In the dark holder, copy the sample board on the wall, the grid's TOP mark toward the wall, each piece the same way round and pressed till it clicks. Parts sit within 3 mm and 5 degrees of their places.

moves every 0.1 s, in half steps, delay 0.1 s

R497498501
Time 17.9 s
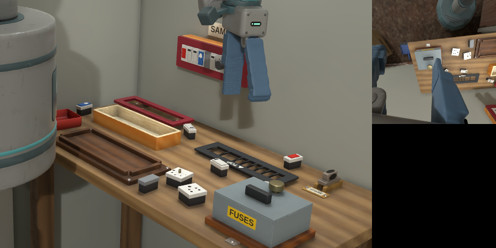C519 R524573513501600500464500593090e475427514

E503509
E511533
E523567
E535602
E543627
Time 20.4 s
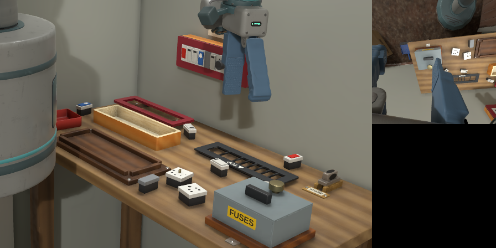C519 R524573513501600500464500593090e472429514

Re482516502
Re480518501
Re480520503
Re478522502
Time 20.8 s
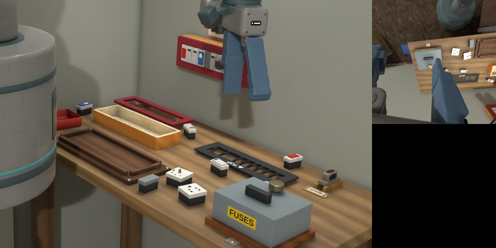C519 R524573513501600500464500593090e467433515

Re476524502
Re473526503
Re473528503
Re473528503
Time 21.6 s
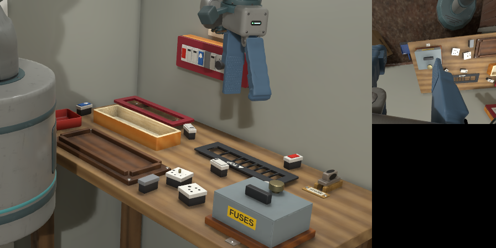C519 R524573513501600500464500593090e457441515

Re476534502
Re476534502
Re478536502
Re478536502
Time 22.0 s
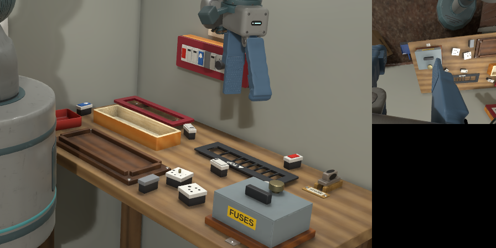C519 R524573513501600501464500593090e449449515

Re478536502
R499498502e480536503
Re482536502
Re482536502
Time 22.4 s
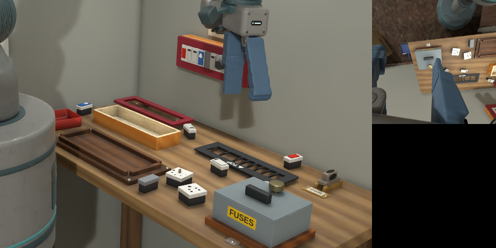C519 R524573513501600501464500593090e446455515

Re482538502
Re482538502
Re482538502
Re485538501
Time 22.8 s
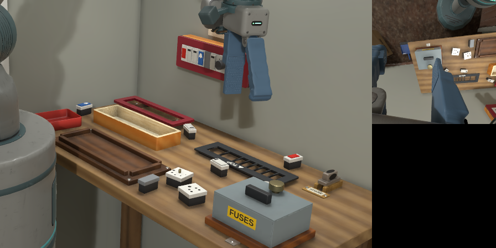C519 R524573513501600501464500593090e440464516

Re485540501
Re487540501
Re487540501
Re491534501
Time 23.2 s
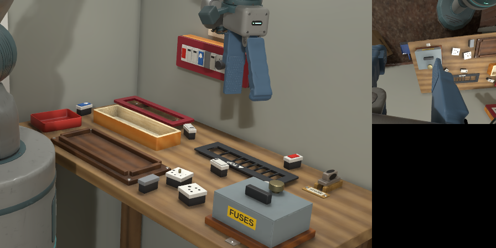C519 R524573513501600501464500593090e437470516

R498500499e494528500
Re497522501
Re497520501
Re497518501
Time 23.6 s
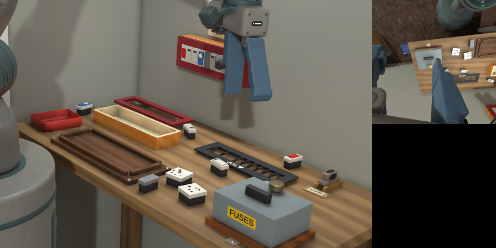C519 R524573513501600501464500593090e435476516

hold
Re500510500
hold
hold
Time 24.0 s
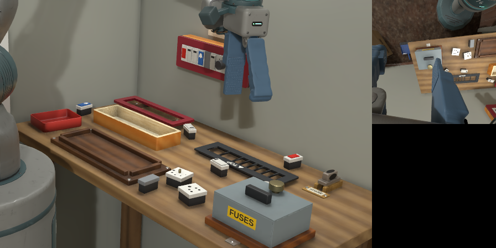C519 R524573513500600501464500593090e434478516

hold
hold
R491504522500506500500
R484512547500512500500
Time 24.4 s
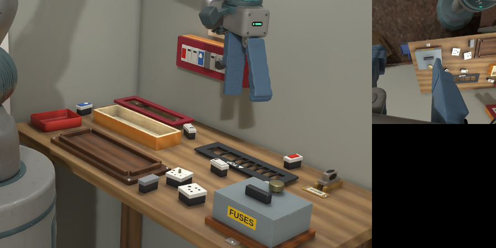C519 R524574514500600501465499594090e434478516

R472520581502518501500
R464528606504524501500
R458532625504528499500
R457536631506532500500
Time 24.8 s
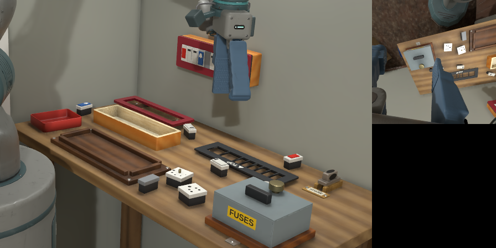C519 R518579534500600502481498598090e432478520

R456536634506532499500
R457536635508532501500
R457536637508532501500
R457536635508532500500
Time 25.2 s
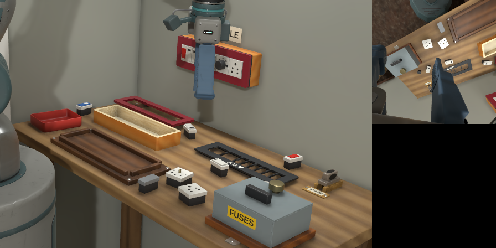C519 R509587561501600505503495600090e431478526

R454538634508532500500
R456536634508532499500
R457536636508532499500
R459536637508530498500
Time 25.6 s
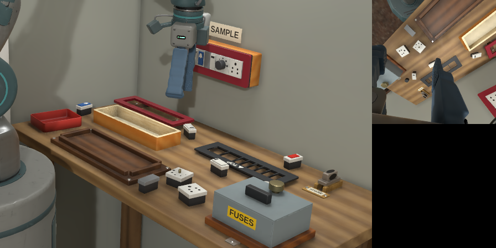C519 R502593584502600508522492597090e433479532

R457538635508530498500
R459538633508532498500
R459536633507532497500
R459536634507532497500
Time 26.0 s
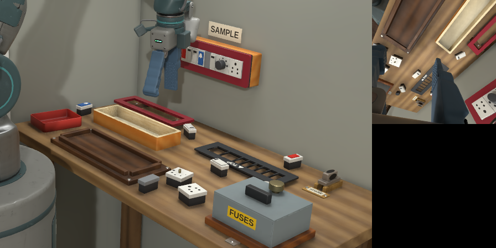C519 R493601611506599510543488590090e436483545

R459536634507532496500
R461536630507530496500
R463538617508528497500
R470544600508524497500
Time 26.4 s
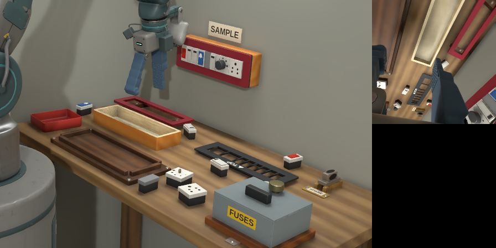C519 R484610640511599512563484576090e438492566

R477556573506518498500
R483568550504512499500
R491568525
R497558508
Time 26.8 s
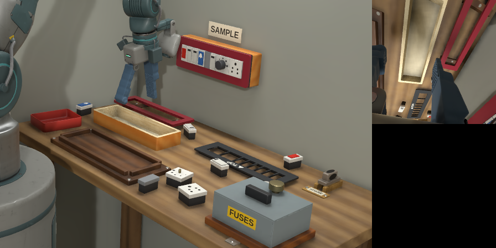C519 R481623652512598512570483570090e439501577

R500534500
R500512497501500499500
hold
hold
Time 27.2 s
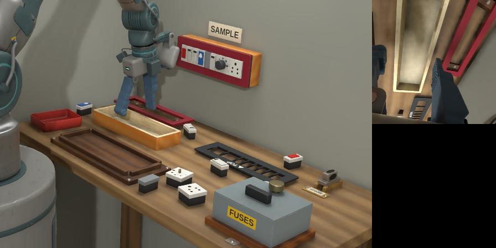C519 R481628652513598513570482569090e440503579

hold
hold
hold
R499496496
R499494496
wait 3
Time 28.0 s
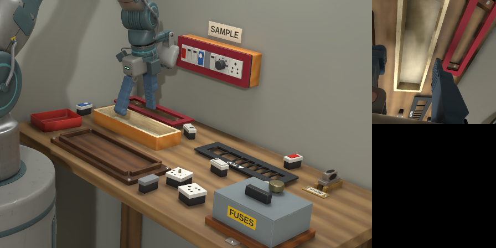C519 R481627652513598513570482569090e440502579

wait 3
R497516500
R496532501501500499500
R497544500
R499538499
R500522497
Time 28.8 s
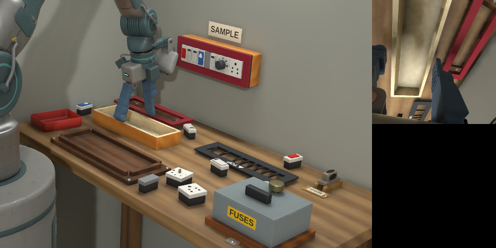C519 R481634653514598513569481569090e441506582

R499506499
hold
R499498499500500500460
R500498497500500500460
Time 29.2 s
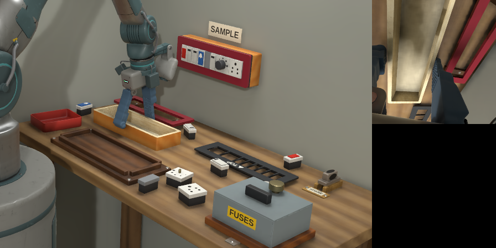C519 R481636653514598513570481569090e442507583

R500498497500500500460
R499496499500500500490
R499496499501500499490
R499496499501500499490
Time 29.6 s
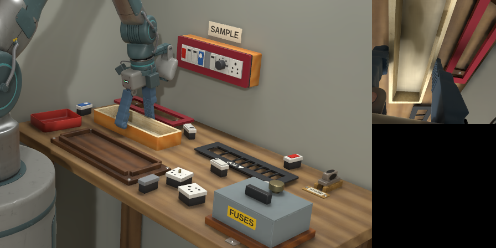C519 R481636653513598513570481569085e442507583

hold
hold
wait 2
R497480492
R496464482501500501500
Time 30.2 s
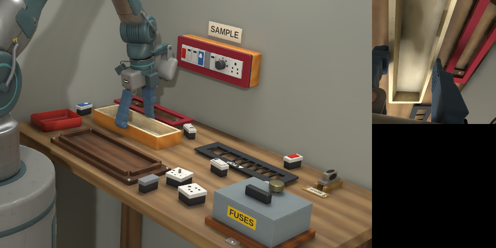C519 R481636653514598513570481569085e442507583

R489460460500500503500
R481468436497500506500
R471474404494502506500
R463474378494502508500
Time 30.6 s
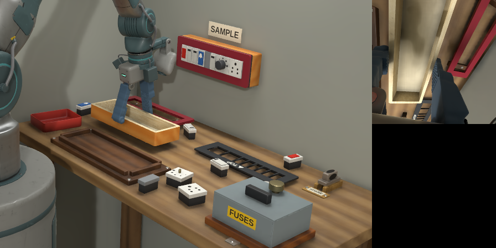C519 R478630644512598513570482569085e439498574

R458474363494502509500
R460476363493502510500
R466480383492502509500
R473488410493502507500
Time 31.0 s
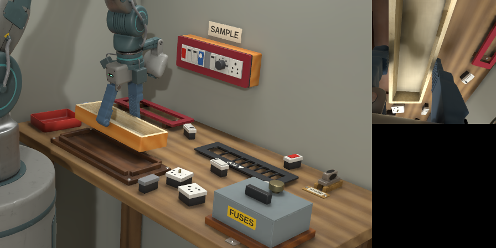C519 R471625618507599510572488569085e435487558

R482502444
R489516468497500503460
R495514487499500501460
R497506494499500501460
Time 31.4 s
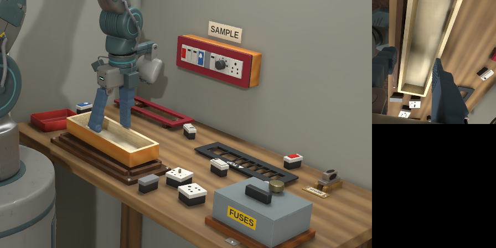C519 R468627607504600508572492569069e434486556

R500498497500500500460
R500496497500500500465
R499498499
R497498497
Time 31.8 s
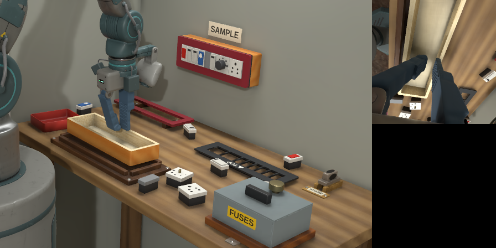C519 R468627607504600508572492569000e434486556

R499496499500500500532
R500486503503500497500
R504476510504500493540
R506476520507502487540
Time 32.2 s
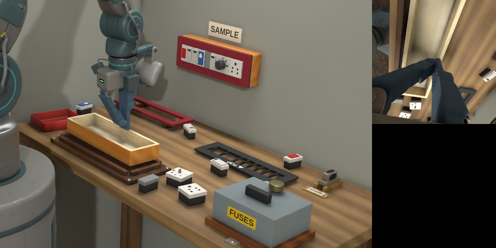C519 R468627608504600508572491568002e434486556

R511482529510504484540
R508492524507502487540
R503494508503500494534
R499496499501500499500
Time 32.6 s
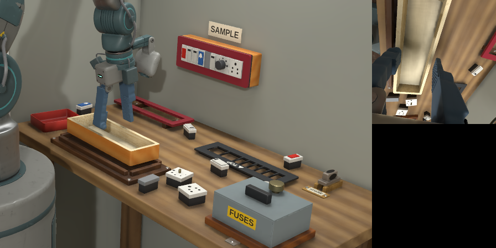C519 R469623613514598512572481567089e431485555

hold
R500498497
hold
hold
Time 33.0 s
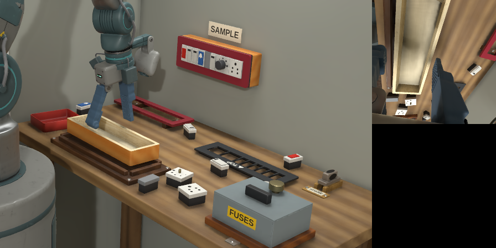C519 R469623613514598513572481567090e431485555

hold
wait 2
R499512499
R497526497
R497534497
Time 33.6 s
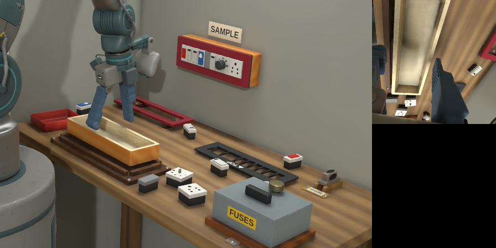C519 R469626613514598513572481567090e432486557

R499530499
R499518499
hold
hold
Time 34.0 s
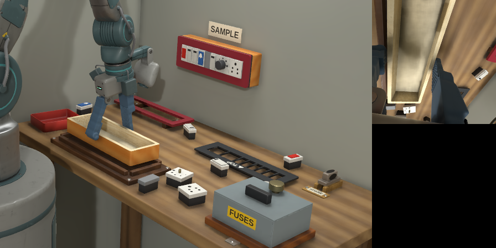C519 R469630613514598513572481567090e434488560

R500496497501500499460
R500496497500500500460
R500498497500500500460
R499498499500500500490
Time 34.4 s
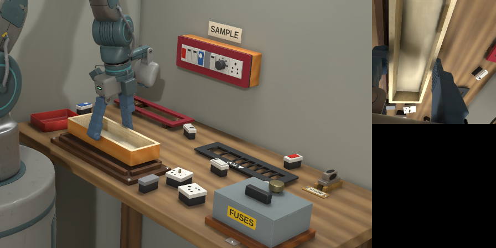C519 R469630613514598513572481567085e434488560

R499498499500500500490
R499498499500500500490
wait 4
R498488496
R498480493501500501500
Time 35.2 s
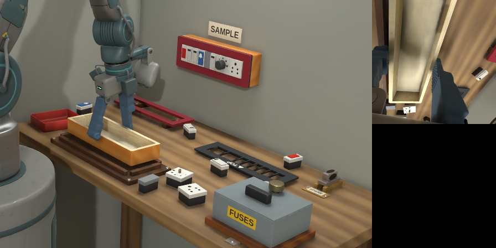C519 R469630613514598512572481567085e434488559

R496480483497498506500
R495490476495498512500
R493496472493496513500
R492496473493496513500
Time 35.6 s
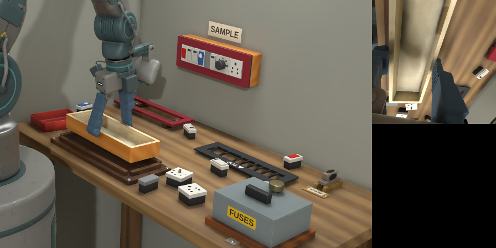C519 R469628610510599511572485568085e434487557

R494496480
hold
hold
hold
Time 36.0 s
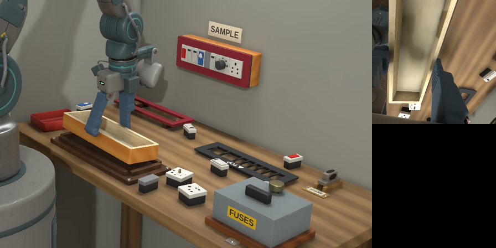C519 R468628607504600508572491569085e435486556

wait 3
R499498499497502503500
R499502499496502504500
R499506499
R500510497
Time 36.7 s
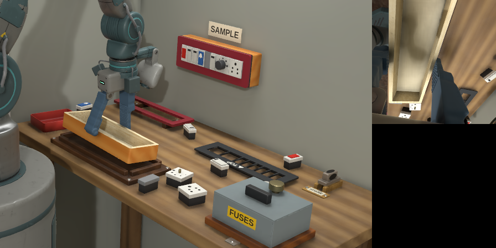C519 R468628607503600507572493569085e436487557

R504508496
R507506496
R506502497
R503500497
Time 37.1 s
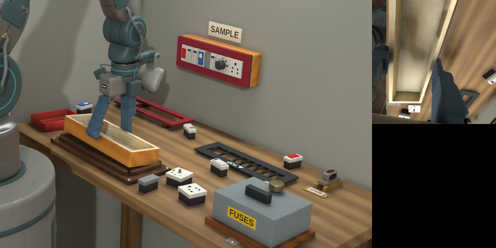C519 R469631607503600507572493569085e437488558

R501502499
R500506497
R498508496503500494500
R497504497505500489500
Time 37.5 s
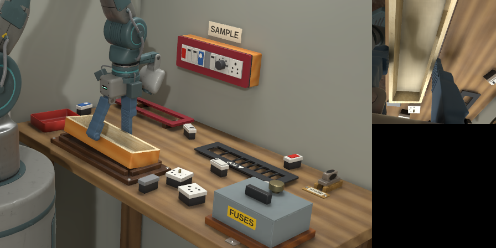C519 R469632607503600506572494569085e437489559

R496502496508500486500
R494502497507500487500
R494500497504500493500
hold
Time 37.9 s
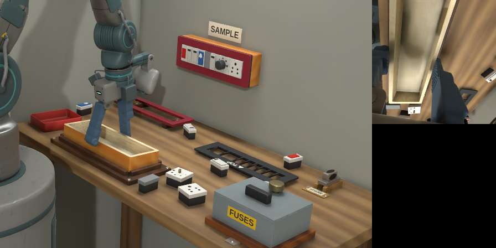C519 R468633607511599511571485568085e435488559

hold
hold
R499498499500500500510
hold
hold
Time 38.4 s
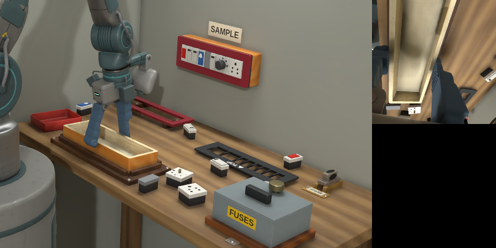C519 R468633607512599511571484568089e435488559

hold
hold
R500498500
R501498501
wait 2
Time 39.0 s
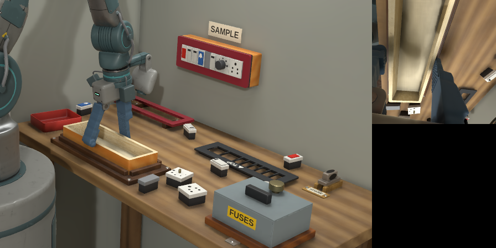C519 R468633607512599511571484568090e435488559

hold
R498474496501498499500
R503450497501494499500
R511436494500482500500
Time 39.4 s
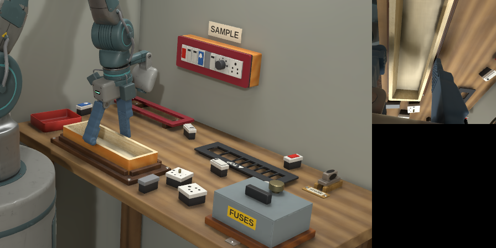C519 R468629607512599512570483569090e433486555

R524442493500468500500
R540460490500448500500
R549476488501430502500
R558494485501420502500
